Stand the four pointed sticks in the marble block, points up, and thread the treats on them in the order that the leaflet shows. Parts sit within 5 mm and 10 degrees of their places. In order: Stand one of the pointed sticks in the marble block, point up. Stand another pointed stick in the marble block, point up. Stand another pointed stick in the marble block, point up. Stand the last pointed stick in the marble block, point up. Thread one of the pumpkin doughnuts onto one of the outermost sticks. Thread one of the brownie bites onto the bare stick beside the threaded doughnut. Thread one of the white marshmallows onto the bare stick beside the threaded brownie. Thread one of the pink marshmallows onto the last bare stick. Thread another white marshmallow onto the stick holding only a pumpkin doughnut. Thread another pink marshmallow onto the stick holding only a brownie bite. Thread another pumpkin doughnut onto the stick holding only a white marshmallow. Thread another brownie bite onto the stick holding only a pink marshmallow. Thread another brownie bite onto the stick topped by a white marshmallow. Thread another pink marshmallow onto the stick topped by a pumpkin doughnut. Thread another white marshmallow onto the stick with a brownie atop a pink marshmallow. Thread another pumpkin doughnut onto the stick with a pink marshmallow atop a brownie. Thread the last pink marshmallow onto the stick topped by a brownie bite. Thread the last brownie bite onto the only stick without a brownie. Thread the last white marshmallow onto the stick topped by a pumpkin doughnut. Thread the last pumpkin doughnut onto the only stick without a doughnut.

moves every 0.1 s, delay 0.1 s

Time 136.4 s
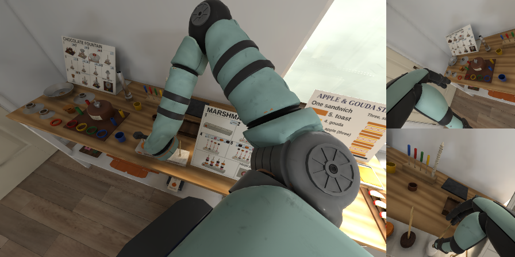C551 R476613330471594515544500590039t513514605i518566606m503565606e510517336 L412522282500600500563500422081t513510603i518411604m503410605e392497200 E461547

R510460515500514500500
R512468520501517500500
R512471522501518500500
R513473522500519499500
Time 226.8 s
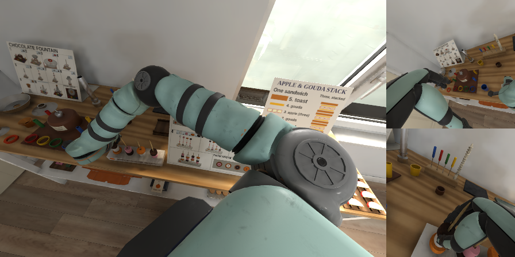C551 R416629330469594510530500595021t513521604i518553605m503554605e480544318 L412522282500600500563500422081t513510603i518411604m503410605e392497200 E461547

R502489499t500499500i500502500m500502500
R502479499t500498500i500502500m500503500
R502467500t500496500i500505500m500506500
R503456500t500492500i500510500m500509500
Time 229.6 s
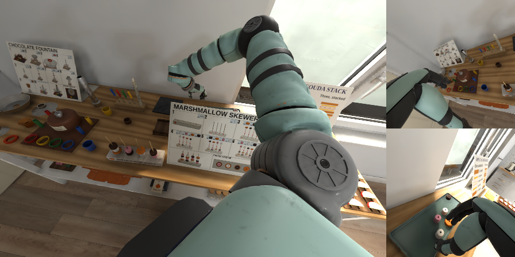C551 R510608395496595532599500512040t512513604i518565605m503566605e539524346 L411522282500600500563500422081t513510603i518411604m503410605e392497200 E461547

R539531515501504500500
R539531514500504500500
R539531514500503500500
R536532513501503500500
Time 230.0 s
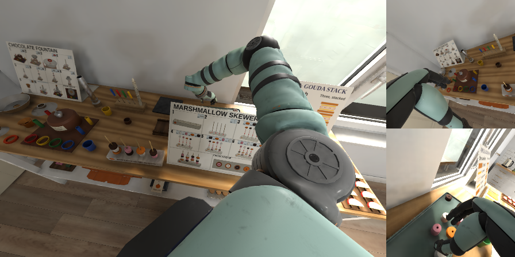C551 R528623402498595532600500505040t512513604i518565605m503566605e546534348 L411522282500600500563500422081t513510603i518411604m503410605e391497200 E461547

R524532508501502500500
R511528503
R503516500
R500504499
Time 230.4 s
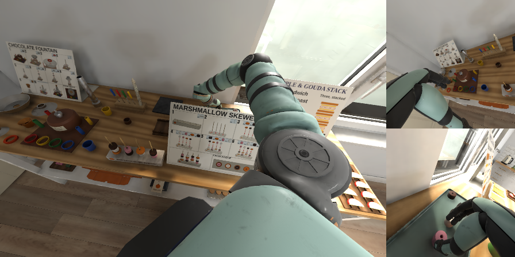C551 R537637406499595532600500503040t512513604i518565605m503566605e548545348 L411522282500600500563500422081t513510603i518411604m503410605e391497200 E461547

hold
R500498498
hold
hold
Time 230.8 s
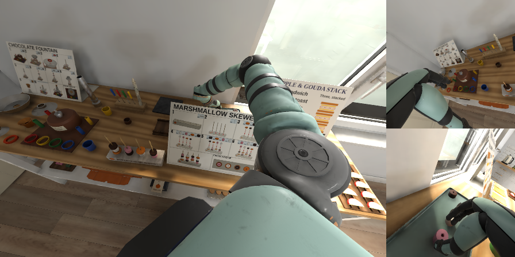C551 R537637406499594533600500503040t512513604i518565605m503566605e548546349 L411522282500600500563500422081t513510603i518411604m503410605e391497200 E461547

R499498498
R498498498
hold
hold
hold
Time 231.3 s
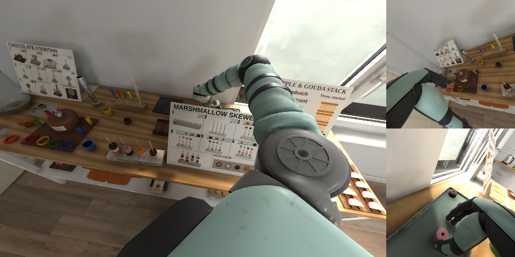C551 R536637406499595533600500503040t512513604i518565605m503566605e547546349 L411522282500600500563500422081t513510603i518411604m503410605e391497200 E461547

R502505498500501500500t500505500i500495500m500495500
R504513498
R504516498t500505500i500495500m500495500
R503514498t500504500i500495500m500495500
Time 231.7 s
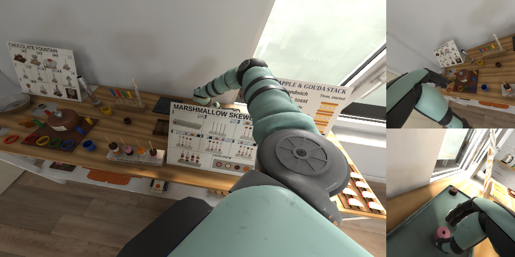C551 R537641406499595533600500502033t512517604i518561605m503562605e547548349 L411522282500600500563500422081t513510603i518411604m503410605e391497200 E461547

R501509498t500504500i500495500m500495500
R500504499t500504500i500495500m500495500
R500500499t500504500i500495500m500495500
Rt500501500i500499500m500495500
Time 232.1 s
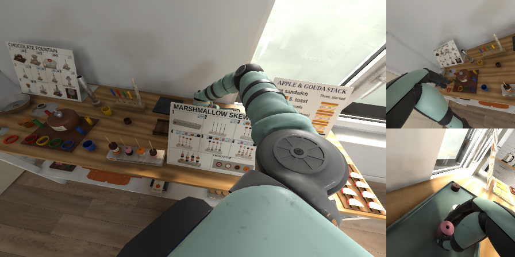C551 R538645405499595533600500502023t513520604i518556605m503556605e546552349 L411522282500600500563500422081t513510603i518411604m503410605e391497200 E461547

Rt500499500m500495500
R500497499t500502500i500497500m500499500
R500487499t501507499i500495499m501499499
R498475499t501506499i500496499m500501499
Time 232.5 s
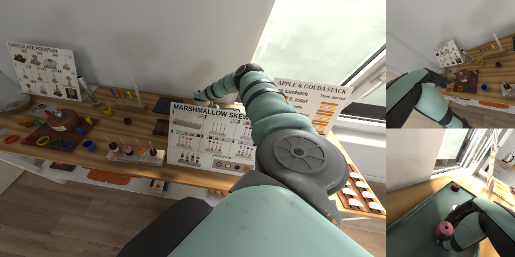C551 R538645405499595533600500502021t513520605i518555606m503553606e546552349 L411522282500600500563500422081t513510603i518411604m503410605e391497200 E461547

R485470500500498500500t500506499i500496499m500498499
R470470502500497500500
R458475504500497500500t500506499
R451481506500496500500i500496499
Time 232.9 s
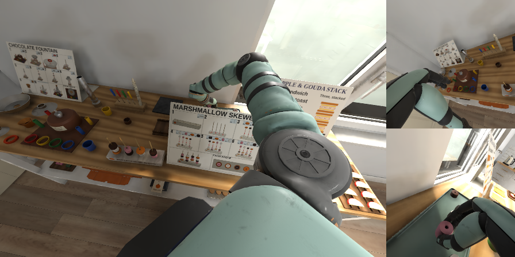C551 R529633407498594533600500505019t512522605i518554606m503552605e545544349 L411522282500600500563500422081t513510603i518411604m503410605e391497200 E461547

R448484506500495500500
R448484506500495500500i499495499
R449484505500495500500t501506499
R449484503501495500500
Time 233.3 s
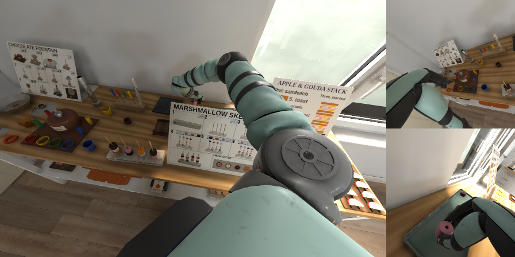C551 R506626409496595532599500512018t512522605i518554606m503552605e530545348 L412522282500600500563500422081t513510603i518411604m503410605e392497200 E461547

R449484498501493501500
R450485492501491501500
R452485483500488500500
R455485476500486500500
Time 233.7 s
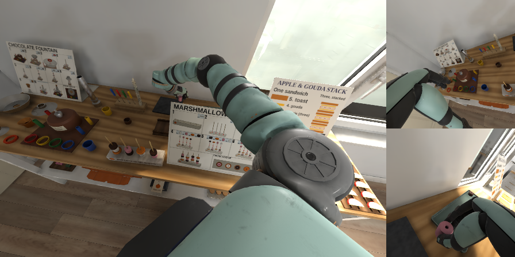C551 R484620408492595531597500524018t513522605i517553606m503552605e515546344 L412522282500600500563500422081t513510603i518411604m503410605e392497200 E461547

R461487468501485500500
R466489461500483500500
R472490456500482500500
R477492452500482501500
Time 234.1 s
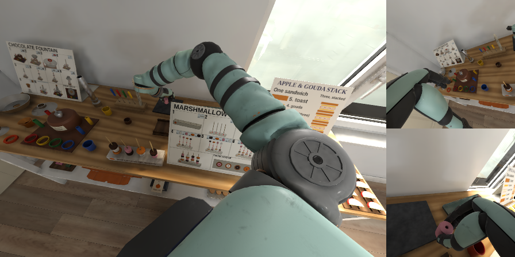C551 R466615393485595529588500547018t513522605i517553606m503552605e510538342 L412522282500600500563500422081t513510603i518411604m503410605e392497200 E461547

R480493451499482501500
R482493450499482500500
R483492450499482500500
R483491450499482500500
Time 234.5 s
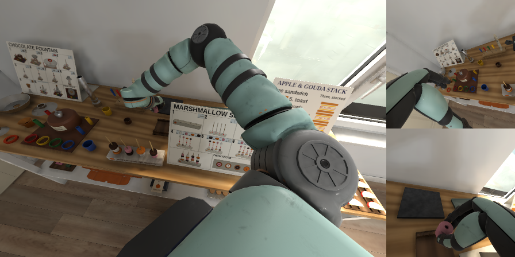C551 R457613371477594524572500570018t513522605i517553606m503552605e509529340 L412522282500600500563500422081t513510603i518411604m503410605e392497200 E461547

R484489450499481500500
R486486450499481500500
R489483450499482500500
R491482452500483500500
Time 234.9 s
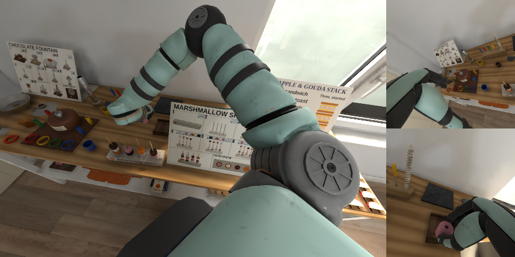C551 R450607349471594516549500587018t513523605i517553606m503552605e506521336 L412522282500600500563500422081t513510603i518411604m503410605e392497200 E461547

R493485460500485500500
R494488470499488500500
R497492484
hold
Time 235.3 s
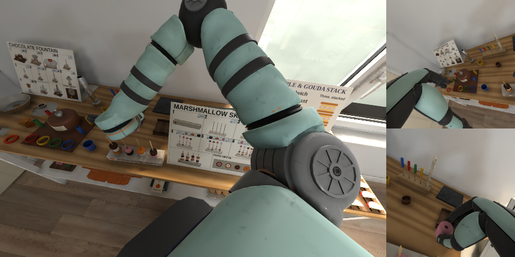C551 R446602334468594510531500595018t513523605i517553606m503552605e504514332 L411522283500600500563500422081t513510603i518411604m503410605e392497201 E461547

hold
hold
Rt499505499i500496499
R501498499500499500500
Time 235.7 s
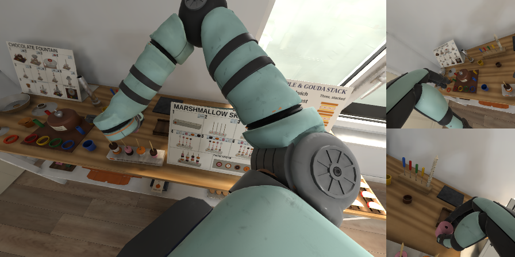C551 R446602334469594510531500595018t513523605i517553606m503552605e504514331 L411522282500600500563500422081t513510603i518411604m503410605e392497200 E461547

R502499495
R503500488500500500500
R504501484
R504502486
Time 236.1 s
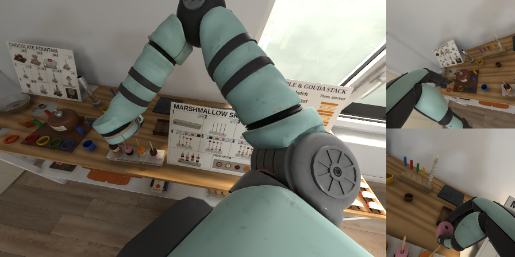C551 R447602330469594510530500595018t512523605i518553606m503552605e503514331 L411522282500600500563500422081t513510603i518411604m503410605e392497200 E461547

R502504491
R502505495
R502505499t501505499
R501506500
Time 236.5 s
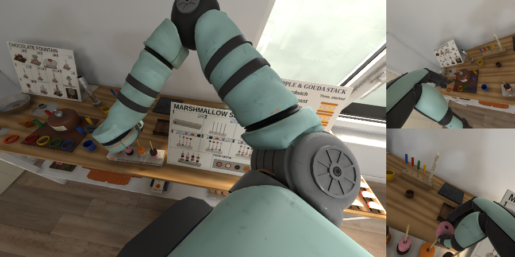C551 R447604327469595510530500595018t512523605i518553606m503552605e500515330 L411522283500600500563500422081t513510603i518411604m503410605e392497200 E461547

R501505500
hold
hold
R501498499
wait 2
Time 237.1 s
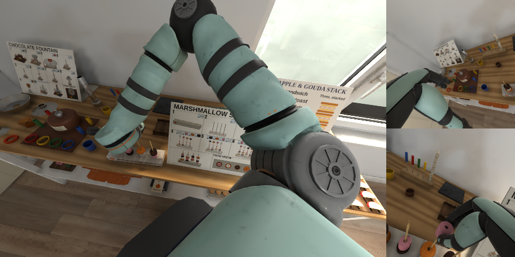C551 R447606327469595510530500595018t512522605i518553606m503552605e500516330 L411522282500600500563500422081t513510603i518411604m503410605e392497200 E461547

hold
R502499500
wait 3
R501508500
R501519500
R500527499
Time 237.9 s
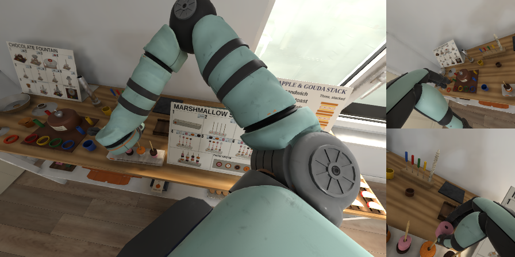C551 R447608327469595510530500595018t512522605i518553606m503552605e499518330 L411522282500600500563500422081t513510603i518411604m503410605e392497200 E461547

R499530498
R500529498t502506499e491526502
R501524498e493525502
R501517499
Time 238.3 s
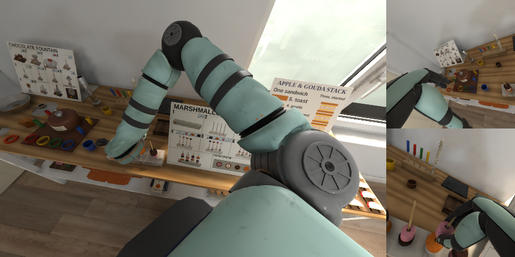C551 R447621327469595510530500595018t512522605i518553606m503552605e494528330 L411522283500600500563500422081t513510603i518411604m503410605e392497200 E461547

R501511499
R500504499
R501501499
hold
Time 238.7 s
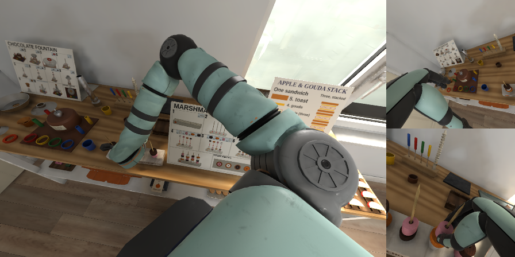C551 R447626326469595510530500595018t513523605i518553606m503552605e493533330 L412521282500600500563500422081t513510603i518411604m503410605e392496200 E461547

hold
R501499500t500504499i500497499m500499500
R501500500t500501500i500499500
Rt500499500i500501500m500501500
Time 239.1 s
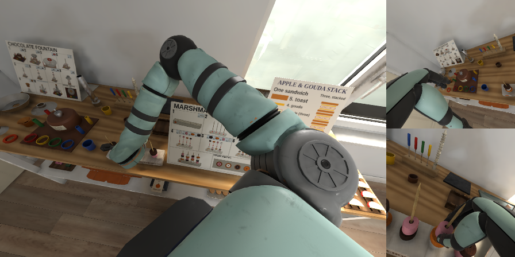C551 R447627326469595510530500595018t513523605i518554606m503552605e493533330 L412522282500600500563500422081t513510603i518411604m503410605e392496200 E461547

R501497499t500499500i500501500m500502500
R502489499t500498500i500502500m500503500
R502479499t500498500i500503500m500503500
R502465500t500495500i500507500m500507500
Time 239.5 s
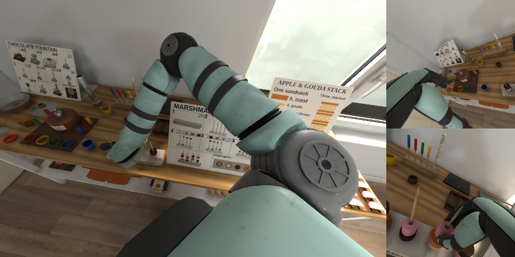C551 R447624326469595509530500595022t513520605i518556606m503554605e493531330 L412522282500600500563500422081t513510603i518411604m503410605e392496200 E461547

R503455501t500491500i500510500m500511500
R506450506500501500500t500494500
R509451514500502500500
R513457527500504500500
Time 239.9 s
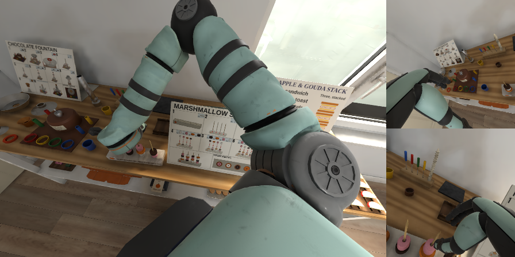C551 R449605328468594510531500595039t513513605i518565606m503565605e500517331 L412522282500600500563500422081t513510603i518411604m503410605e392496200 E461547

R518465537500505499500
R521471542500506499500
R524476544501508500500
R527483544501512500500
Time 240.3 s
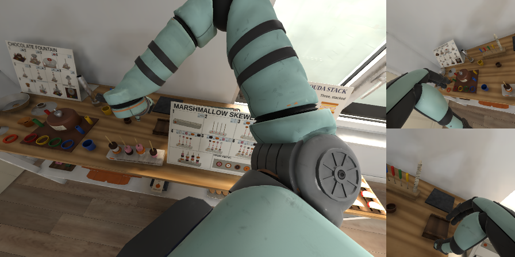C551 R456590345470595512538501592040t513513605i518566606m503566605e516507334 L412522282500600500563500422081t513510603i518411604m503410605e392496200 E461547

R530491543500514500500
R532500542501516500500
R534507541501518500500
R535511540501519499500
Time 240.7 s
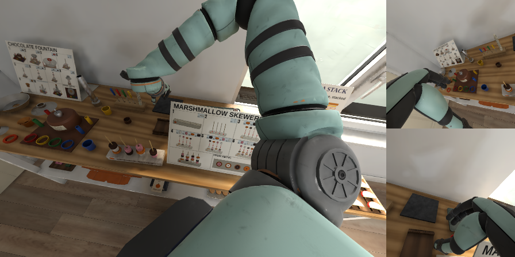C551 R469588364473594518558501582040t513513605i518566606m503566605e529507337 L412521282500600500563500422081t513510603i518411604m503410605e392496200 E461547

R535512539501519499500
R536514537500519500500
R537515535500518500500
R539516532501518500500
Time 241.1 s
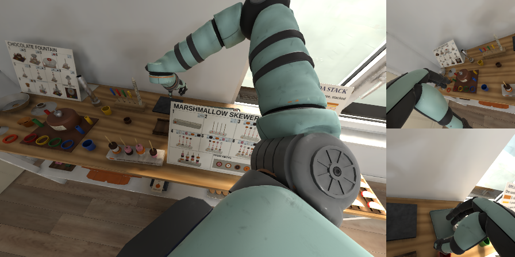C551 R485595382480595525579501562040t513513605i518566606m503566605e535512341 L412522282500600500563500422081t513510603i518411604m503410605e392496200 E461547

R542518528501517500500
R544520524501517500500
R544521521501516499500e517523508
R545522517501515499500
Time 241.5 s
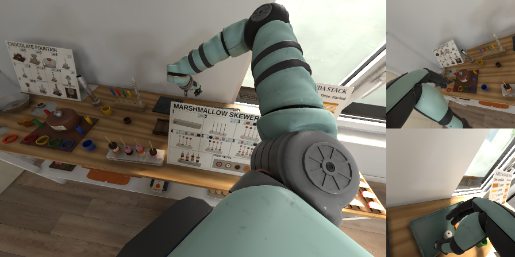C551 R504604394487595529592500539040t513513605i518566606m503566605e541519344 L412522282500600500563500422081t513510603i518411604m503410605e392496200 E461547

R547523514501514500500
R547524511500513500500
R547524508500513500500
R547524507501513500500
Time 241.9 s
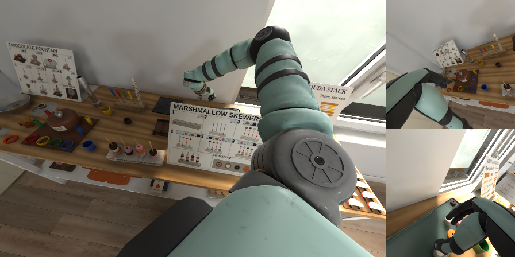C551 R524615401494595531598500519040t513513605i518566606m503566605e549529346 L411522282500600500563500422081t513510603i518411604m503410605e391497200 E461547

R547524507501512500500
R546525507500512500500
R544525506500512500500
R530527504501508500500
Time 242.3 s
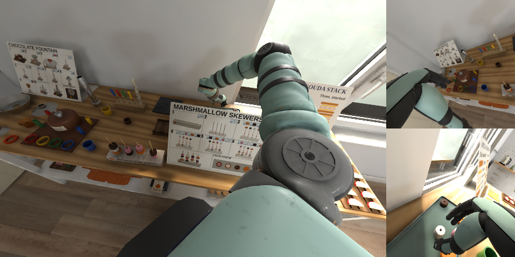C551 R545627405500595532600500500040t513513605i518566606m503566605e555537347 L411522282500600500563500422081t513510603i518411604m503410605e391497200 E461547

R514527501501504500500
R505516499
R501504498
hold
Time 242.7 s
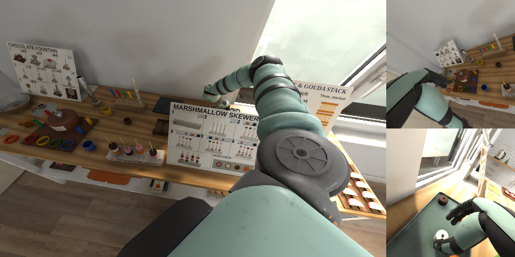C551 R551637406502595532600500494040t513513605i518566606m503566605e555545347 L411522283500600500563500422081t513510603i518411604m503410605e391497200 E461547

hold
hold
hold
R499498499
hold
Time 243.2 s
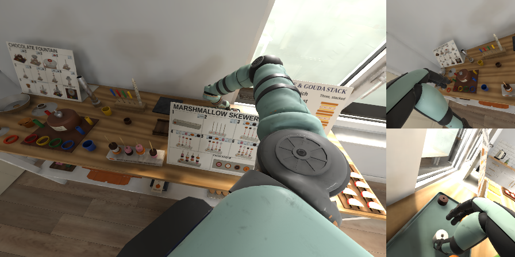C551 R551637406502595533600500494040t513513605i518566606m503566605e555545348 L411522283500600500563500422081t513510603i518411604m503410605e391497200 E461547

R499497498
hold
R500498499
hold
R501502498t500507500i500494500m500495500
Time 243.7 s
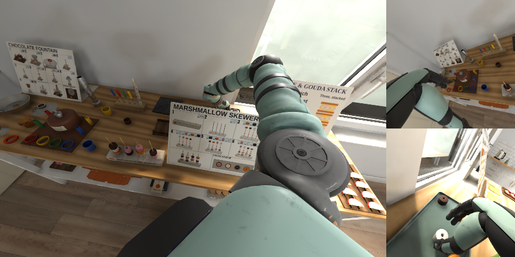C551 R551637406502595533600500494040t513513605i518566606m503566605e555545348 L411522282500600500563500422081t513510603i518411604m503410605e391497200 E461547

R503509497
R503514498t500507500i500493500m500495500
R502516498t500506500i500492500m500495500
R501513498t500505500i500493500m500495500
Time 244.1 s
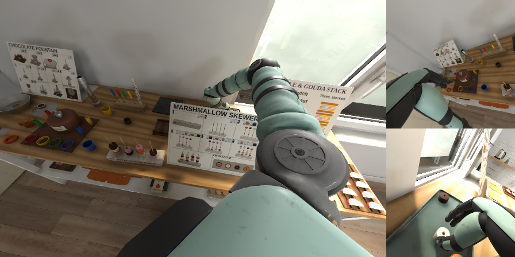C551 R552641405502595533600500494029t513519605i518560606m503561605e555548348 L411522283500600500563500422081t513510603i518411604m503410605e391497200 E461547

R501506498t500500499i500492499m500495500
R500501499t500498500i500492499m500495500
Rt500503499i500497499m501500500
R500499498t500509498i500498499m500500499
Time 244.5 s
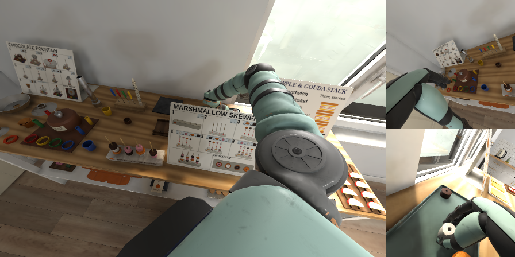C551 R552645405502595533600500494021t513521605i518552606m503556605e553551348 L411522282500600500563500422081t513510603i518411604m503410605e391497200 E461547

hold
R500492499m500499499
R500481499t501505499i500497499
R493473499m500497499
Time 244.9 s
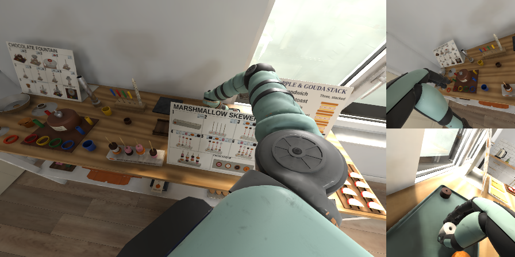C551 R552644405502595533600500494018t512524604i518553605m503557605e554550348 L411522283500600500563500422081t513510603i518411604m503410605e391497200 E461547

R480470499500499499500
R466473498
R456479498499499500500
R451484499
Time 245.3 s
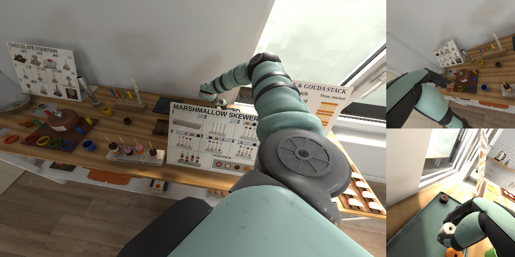C551 R544633405502594533600500495017t513524604i518552605m503556605e552543348 L411522283500600500563500422081t513510603i518411604m503410605e391497200 E461547

R449485499500499500500
R450485498
R450485497501499500500
R450485494501498500500
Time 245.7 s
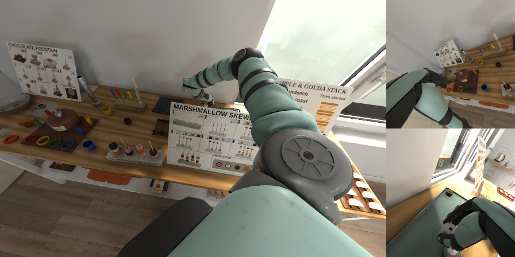C551 R522627405502595532600500496017t513524604i518552605m503556605e538542349 L411522282500600500563500422081t513510603i518411604m503410605e392497200 E461547

R451485491
R452484488500499500500
R454485483500498500500
R456485478
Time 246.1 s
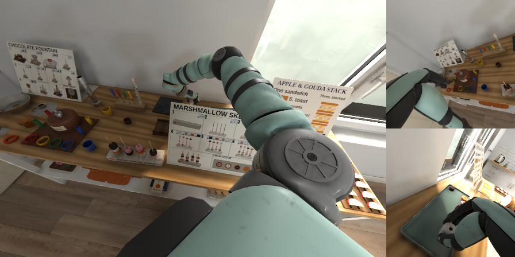C551 R500621402501595532600499498017t513524604i518552605m503556605e523541347 L412522282500600500563500422081t513510603i518411604m503410605e392497200 E461547

R458484475500499500500
R460484471500499500500
R463485467500499501500
R466485463500499501500
